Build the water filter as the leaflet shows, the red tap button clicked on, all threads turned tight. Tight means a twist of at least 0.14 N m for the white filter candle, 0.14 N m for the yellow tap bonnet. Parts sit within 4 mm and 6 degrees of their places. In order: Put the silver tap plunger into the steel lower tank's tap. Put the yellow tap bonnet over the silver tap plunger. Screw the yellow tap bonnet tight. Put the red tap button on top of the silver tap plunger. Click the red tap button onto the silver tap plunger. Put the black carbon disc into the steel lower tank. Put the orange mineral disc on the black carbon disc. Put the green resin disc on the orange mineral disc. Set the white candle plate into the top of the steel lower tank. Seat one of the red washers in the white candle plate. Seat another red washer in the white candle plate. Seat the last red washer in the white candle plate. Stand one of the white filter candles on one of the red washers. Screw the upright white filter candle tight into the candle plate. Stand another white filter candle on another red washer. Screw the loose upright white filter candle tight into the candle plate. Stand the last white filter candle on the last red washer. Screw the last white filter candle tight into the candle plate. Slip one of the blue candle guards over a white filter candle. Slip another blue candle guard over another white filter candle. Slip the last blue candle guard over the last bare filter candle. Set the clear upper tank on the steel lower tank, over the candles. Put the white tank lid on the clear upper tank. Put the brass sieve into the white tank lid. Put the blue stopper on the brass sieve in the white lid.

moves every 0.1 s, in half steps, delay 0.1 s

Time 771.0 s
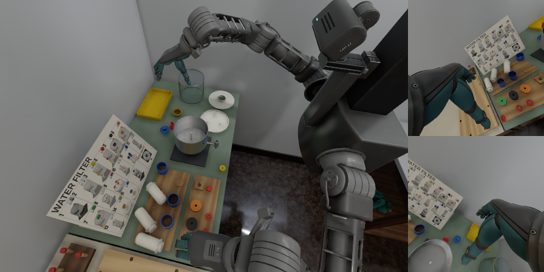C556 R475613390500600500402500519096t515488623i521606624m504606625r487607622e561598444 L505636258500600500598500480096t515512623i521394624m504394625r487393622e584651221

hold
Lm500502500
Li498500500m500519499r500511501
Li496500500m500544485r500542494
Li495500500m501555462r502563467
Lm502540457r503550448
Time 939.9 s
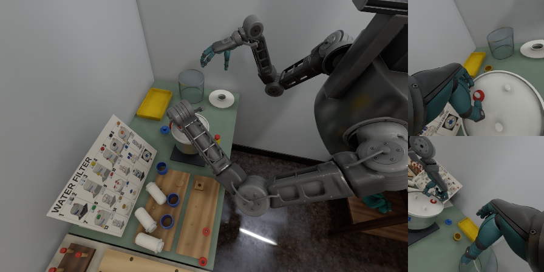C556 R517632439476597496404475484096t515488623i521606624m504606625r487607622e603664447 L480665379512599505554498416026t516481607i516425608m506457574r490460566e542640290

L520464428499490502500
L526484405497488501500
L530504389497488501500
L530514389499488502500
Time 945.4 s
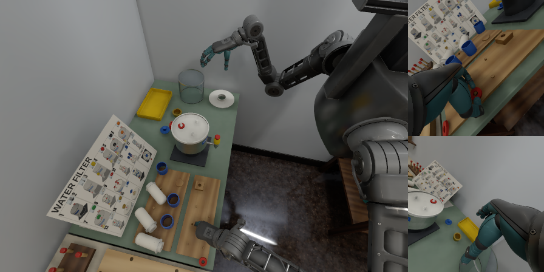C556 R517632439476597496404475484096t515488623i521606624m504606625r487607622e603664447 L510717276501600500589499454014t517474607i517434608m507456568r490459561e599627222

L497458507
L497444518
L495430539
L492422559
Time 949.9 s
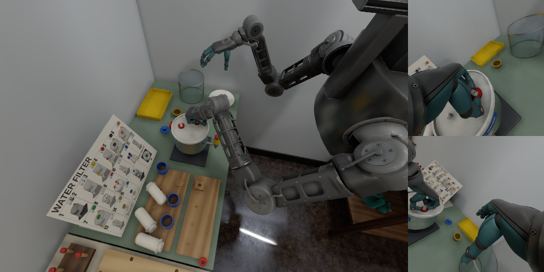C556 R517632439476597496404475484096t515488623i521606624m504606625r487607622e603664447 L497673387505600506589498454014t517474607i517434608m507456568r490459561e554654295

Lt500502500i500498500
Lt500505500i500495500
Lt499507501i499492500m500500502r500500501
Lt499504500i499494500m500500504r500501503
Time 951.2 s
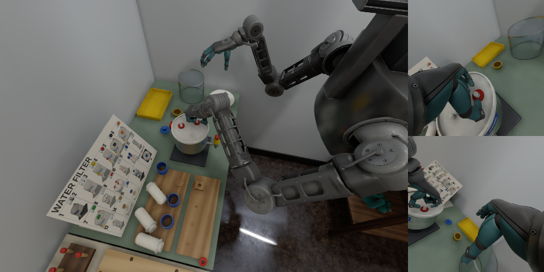C556 R517632439476597496404475484096t515488623i521606624m504606625r487607622e603664447 L497667386505600506589499454025t516481606i516425608m506457574r490460566e552652295

L503454432e498492445
L506472408502500501500
L506488393
L507500389502500501500
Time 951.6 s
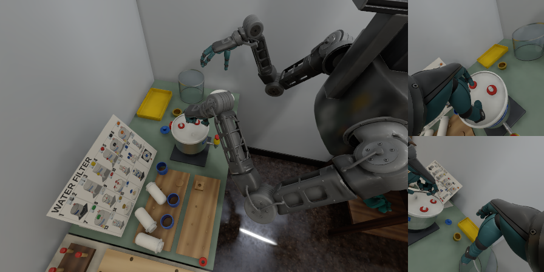C556 R517632439476597496404475484096t515488623i521606624m504606625r487607622e603664447 L498659374504600508589500454026t516481606i516424608m506457574r490460566e552652286

L507508389
L507512389501500503500
L506518391503498503500
L506522393
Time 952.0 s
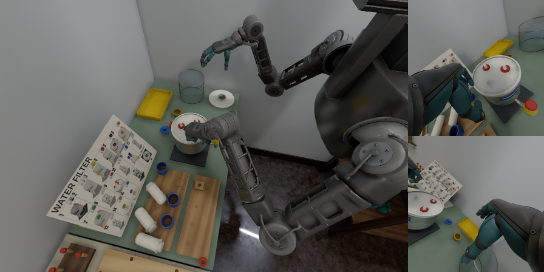C556 R517632439476597496404475484096t515488623i521606624m504606625r487607622e603664447 L500660349502600509589502454026t516481606i516424608m506457574r490460566e564652261

L506524393502500501500
L506526393502500501500
L506530391501500503500
L507532393503500503500
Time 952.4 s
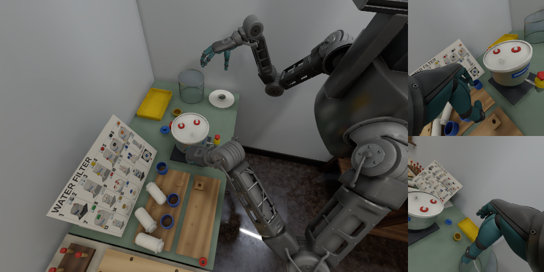C556 R517632439476597496404475484096t515488623i521606624m504606625r487607622e603664447 L501665327501599511589504455026t516481606i516424608m506457574r490460566e579647242

L507532395
L507534395502500501500
L507538395502500501500
L507540395503500503500
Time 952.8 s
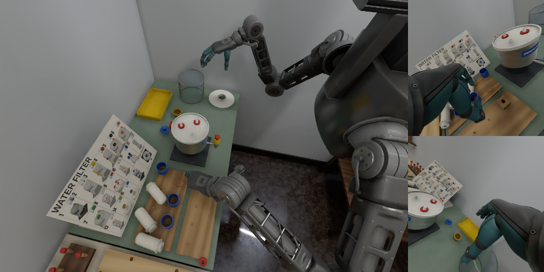C556 R517632439476597496404475484096t515488623i521606624m504606625r487607622e603664447 L502672305500599513589506455026t516481606i516424608m506457574r490460566e594636228

L506542397
L508546398502500501500
L507548400502498501500
L506550402502498501500
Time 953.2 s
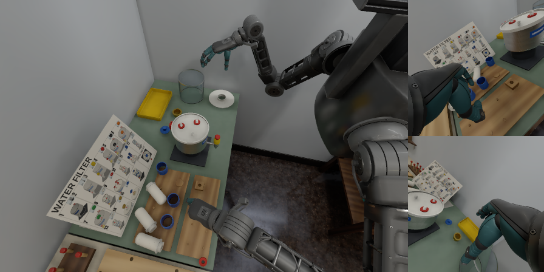C556 R517632439476597496404475484096t515488623i521606624m504606625r487607622e603664447 L503679286498599515589508455026t516481606i516424608m506457574r490460566e604631224

L506554403501500503500
L507558406501500503500
L508562409502500501500
L508566415502500501500
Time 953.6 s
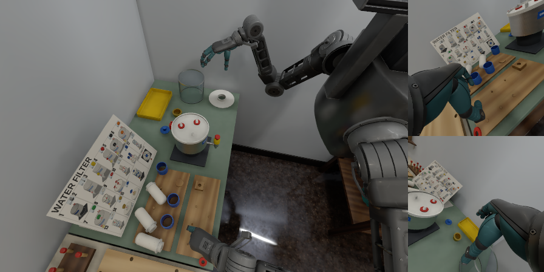C556 R517632439476597496404475484096t515488623i521606624m504606625r487607622e603664447 L505690266497599517589510456026t516481606i516424608m506457574r490460566e613632224

L504568431501500503500
L503566449501500503500
L503556469
L502540484
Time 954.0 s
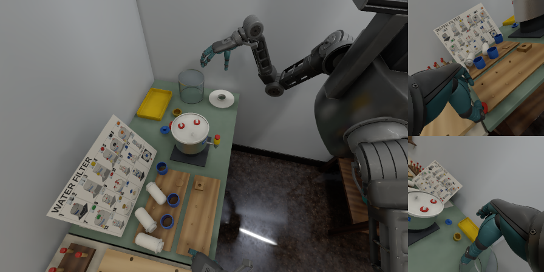C556 R517632439476597496404475484096t515488623i521606624m504606625r487607622e603664447 L506705251495598518589512456026t516481606i516424608m506457574r490460566e614639228

L500522494
hold
hold
hold
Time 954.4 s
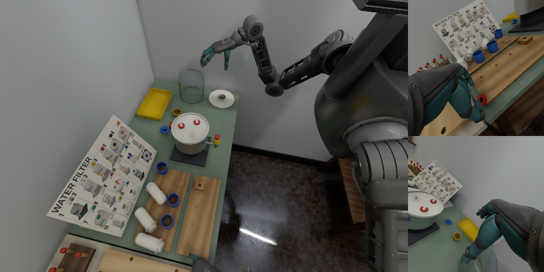C556 R517632439476597496404475484096t515488623i521606624m504606625r487607622e603664447 L506709249495598518589512456026t516481606i516424608m506457574r490460566e614640229

L499502502497490497500
L497506501495480491500
L498508499494476489500
L498506499493474491500
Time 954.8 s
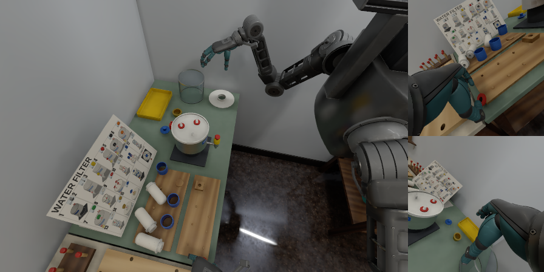C556 R517632439476597496404475484096t515488623i521606624m504606625r487607622e603664447 L506710249498599515594507466026t516481606i516424608m506457574r490460566e614638228

L500506500493474491500
L499508502493476491500
L500518500496484494500
L500528500499494497500
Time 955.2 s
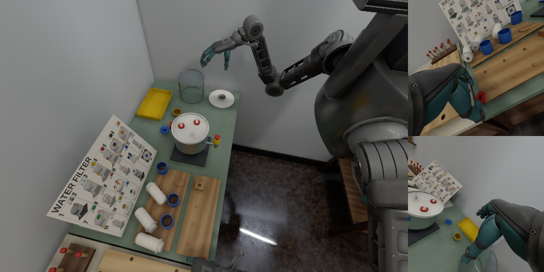C556 R517632439476597496404475484096t515488623i521606624m504606625r487607622e603664447 L506713249502599511598500481026t516481606i516424608m506457574r490460566e613638228

L503534499
L500532500
L500526500
L500518500
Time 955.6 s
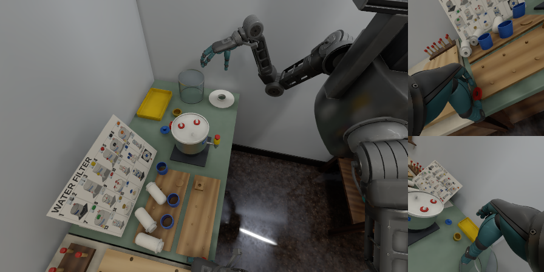C556 R517632439476597496404475484096t515488623i521606624m504606625r487607622e603664447 L506719249503599511598499481026t516481606i516424608m506457574r490460566e612641229

L500508500
hold
hold
Lt500495500i500505500
hold
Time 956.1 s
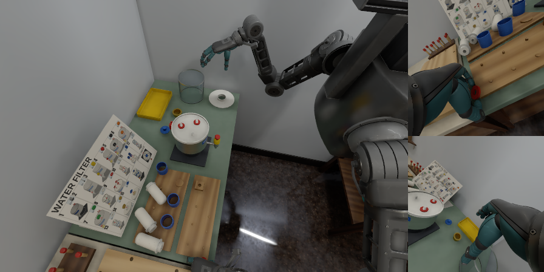C556 R517632439476597496404475484096t515488623i521606624m504606625r487607622e603664447 L506720249502599511598500481025t516481607i516425608m506457574r490460566e612641230

Li501505500
Li501505500
Li501505500
Lt501498500i501505500
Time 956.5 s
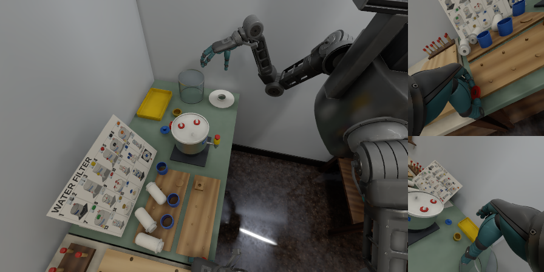C556 R517632439476597496404475484096t515488623i521606624m504606625r487607622e603664447 L506720249502599511598500481018t516477607i517432608m506457574r490460566e612641230

Lt500500499i500501499
Lt500499499i500501499m500500498r500499498
Lt500497499i500503499m500500497r500500497
Lm500500497r500500497
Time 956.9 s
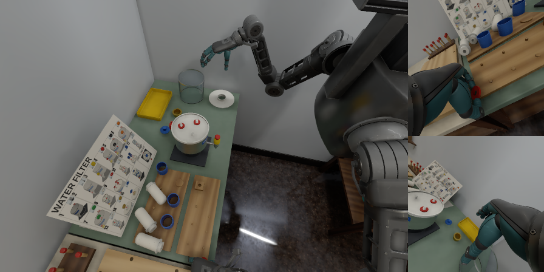C556 R517632439476597496404475484096t515488623i521606624m504606625r487607622e603664447 L506720249503599511598500481017t517476606i517433608m507457572r490459564e612641230

Lm500500497r500500497
Lr500499498
Lm500500498
L500496500
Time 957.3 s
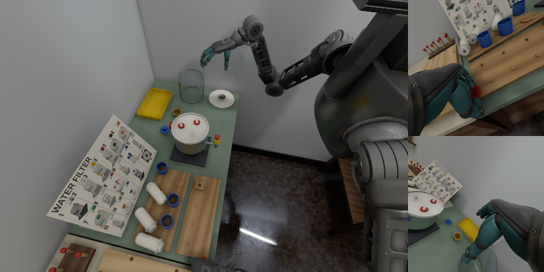C556 R517632439476597496404475484096t515488623i521606624m504606625r487607622e603664447 L506720249503599511598500481016t517475606i517433608m507457569r490459561e612641230

L500488500
L500480500
L500476500
L499468504
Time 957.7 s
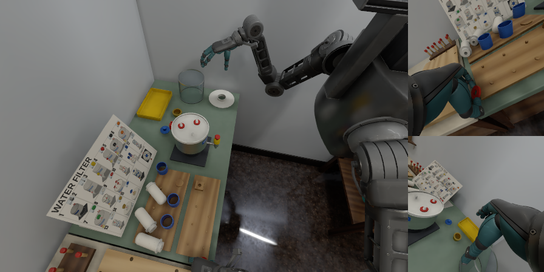C556 R517632439476597496404475484096t515488623i521606624m504606625r487607622e603664447 L506717249502599511598500481015t517475606i517433608m507457568r490459561e613640229

L497454512497500501500
L497438531493500502500
L495428556491500501500
L492426576490500503500
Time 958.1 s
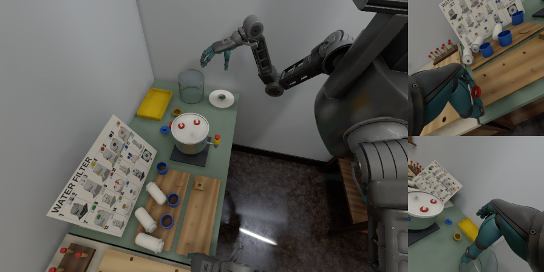C556 R517632439476597496404475484096t515488623i521606624m504606625r487607622e603664447 L505705255502600507598499481015t517475606i517433608m507457568r490459561e614637227

L489430588490500503500
L489438594489502502500
L489444599489502502500
L488448601488500504500
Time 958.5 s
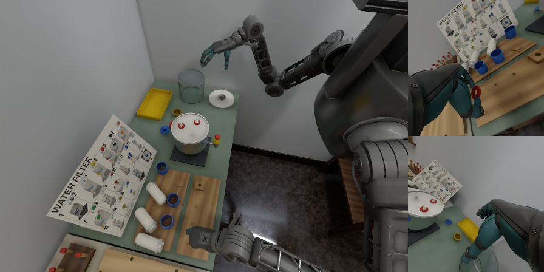C556 R517632439476597496404475484096t515488623i521606624m504606625r487607622e603664447 L503693271500600500598500480015t517475606i517433608m507457568r490459561e610639228

L490452601488500504500
L490454603489502502500
L489456605489502502500
L489458605489500502500
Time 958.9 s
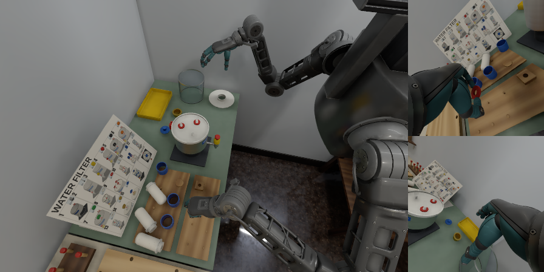C556 R517632439476597496404475484096t515488623i521606624m504606625r487607622e603664447 L501682295498599490598500480015t517475606i517433608m507457568r490459561e594647236

L490462608488500504500
L490464608488502504500
L490464608488502504500
L490466608489500502500
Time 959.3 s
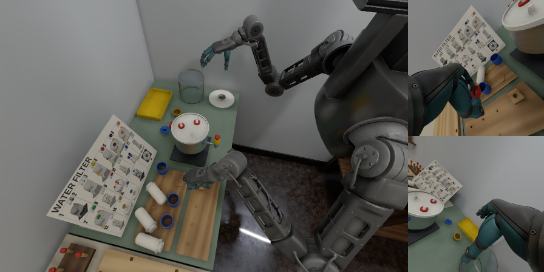C556 R517632439476597496404475484096t515488623i521606624m504606625r487607622e603664447 L499675314495598482598501479015t517475606i517433608m507457568r490459561e582653247

L489468610489500502500
L489470610489502502500t499500500i501504498r500500499
L489472610488502504500
L489474610488500504500
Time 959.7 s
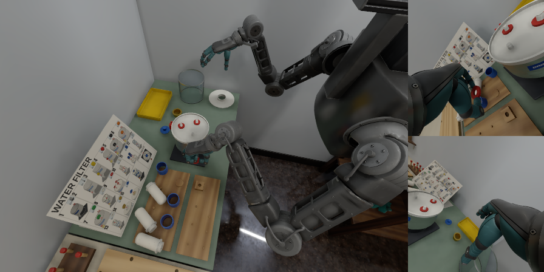C556 R517632439476597496404475484096t515488623i521606624m504606625r487607622e603664447 L496668338493596472598501479016t517476607i517433608m507457568r490459560e563657273

L489478610490500503500
L490484603490502503500
L491490593492502503500
L494498575493500502500
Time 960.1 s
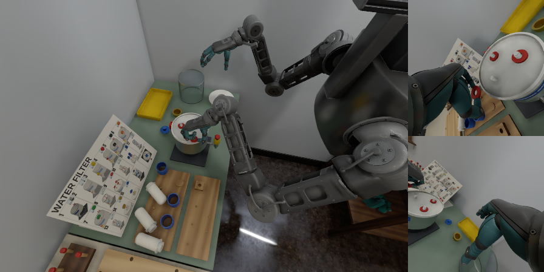C556 R517632439476597496404475484096t515488623i521606624m504606625r487607622e603664447 L494664359491593465598502478016t516476607i518433608m507457568r490459560e555654294

L497508552496500500500
L497512529
L498508510
hold
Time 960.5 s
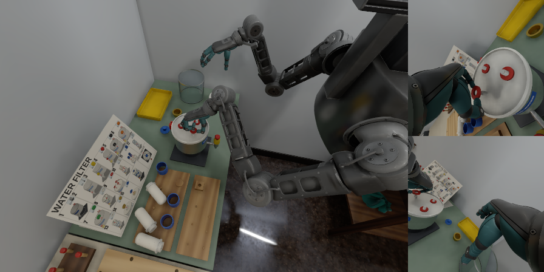C556 R517632439476597496404475484096t515488623i521606624m504606625r487607622e603664447 L493665367491592463598501478016t516476607i518433608m507457568r490459560e553653300

hold
hold
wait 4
L500502500499500497500
L500506500500500496500
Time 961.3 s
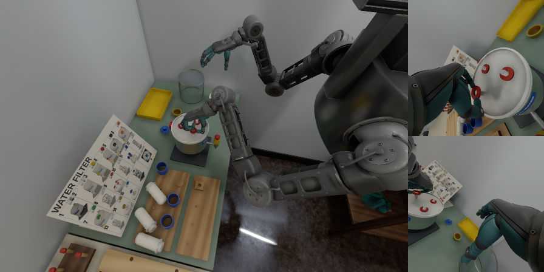C556 R517632439476597496404475484096t515488623i521606624m504606625r487607622e603664447 L493665367491593463598501478016t516476607i518433608m507457568r490459560e554653300

L499510502500500496500
L500516500
L500520500
L501522498
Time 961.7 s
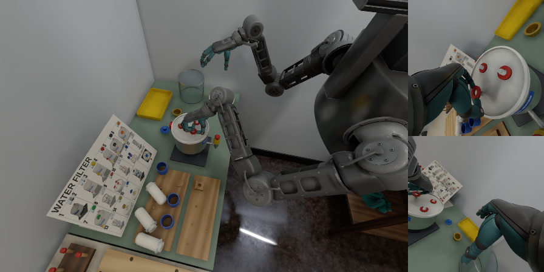C556 R517632439476597496404475484096t515488623i521606624m504606625r487607622e603664447 L493668367493593463598499478016t516476607i518433608m507457568r490459560e554654301

L500520500
L500518500e500502494
L500518500t500498499i500502500
L500514500t501498499i500502500
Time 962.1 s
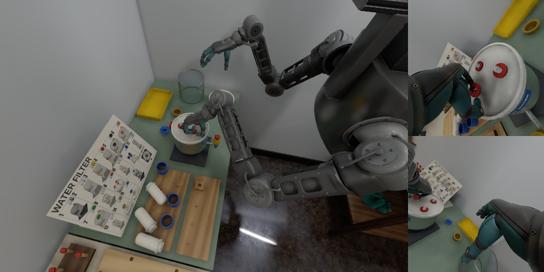C556 R517632439476597496404475484096t515488623i521606624m504606625r487607622e603664447 L493672367493593463598499478014t516475606i518436607m507457568r490459560e555655299

Lt501498499
Lt501496501i500504501m500500506r500501506
L500500500t500496501
Lt500496501i500504501
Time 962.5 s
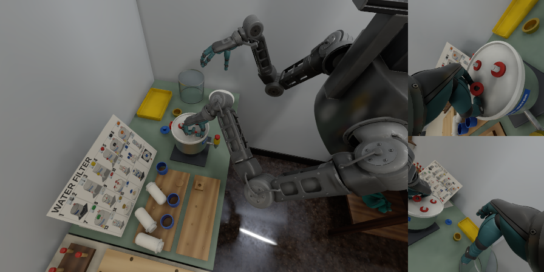C556 R517632439476597496404475484096t515488623i521606624m504606625r487607622e603664447 L493673367493593463598499478008t517471607i518439608m507457573r490460565e555655299

Lt500496500i500505501
hold
Lt501496499i501505500
Lt500505500i499492500
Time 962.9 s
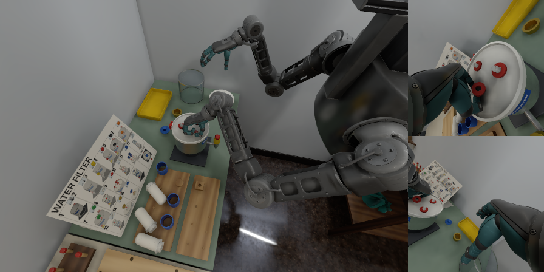C556 R517632439476597496404475484096t515488623i521606624m504606625r487607622e603664447 L493673367493593463598499478003t517468607i518444608m507457574r490460566e555655299

Lt499514499i498479499
Lt499515499i497477498
Lt499508500i497482498
Lt500501500i499490498
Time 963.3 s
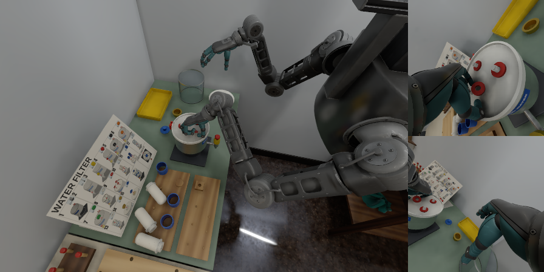C556 R517632439476597496404475484096t515488623i521606624m504606625r487607622e603664447 L493673367493593463598499478027t516481606i516421606m507457574r490460566e555655299

Li500502500r500500499
Li501507501m500500497r500500497
Lt500499500i501508502
Lm500500497r500500497
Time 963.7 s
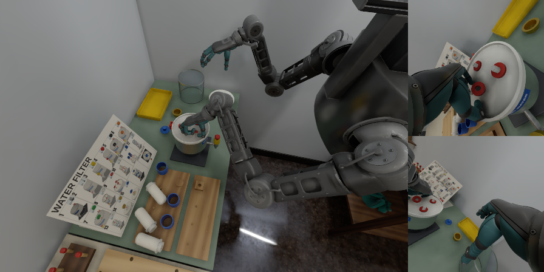C556 R517632439476597496404475484096t515488623i521606624m504606625r487607622e603664447 L493673367493593463598499478025t516480606i516423606m507456573r490460564e555655299

Lm500500497r500499498
Lt500499500i500502500r500499498
Lm500500498
Lt500499500
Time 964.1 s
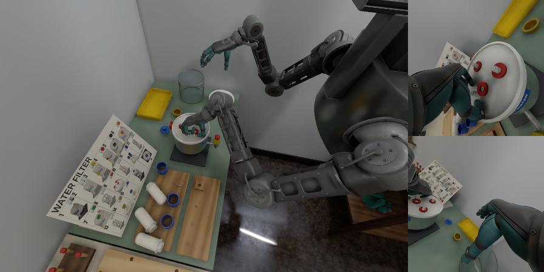C556 R517632439476597496404475484096t515488623i521606624m504606625r487607622e603664447 L493673367493593463598499478022t516479606i517427607m507456569r490459561e555655299

Lt500501500i500499501m500500505r500501505
hold
L500496500
L500478500
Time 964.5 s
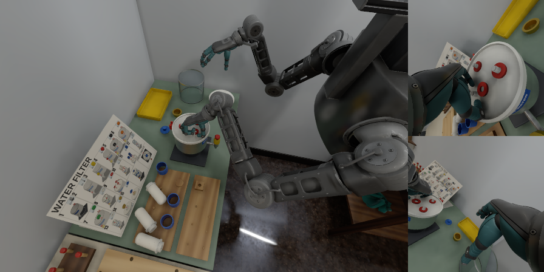C556 R517632439476597496404475484096t515488623i521606624m504606625r487607622e603664447 L493673367493593463598499478023t516480606i517427608m507457574r490460566e555655299

L500456500503500499500t500502500i500497500
L500452504514500497500i500498500
L503464508526500495500
L508478512533500493500e504504484
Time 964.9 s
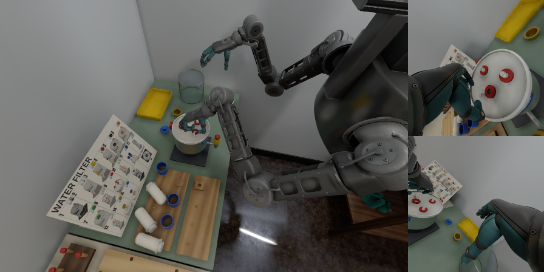C556 R517632439476597496404475484096t515488623i521606624m504606625r487607622e603664447 L493665368494595469598499478026t516481606i517424608m507456574r490460566e554654300

L511488517535500492500e499500474
L509498516533498493500e496498471
L507504516527498496500e500500472
L505510509521500495500e504504478
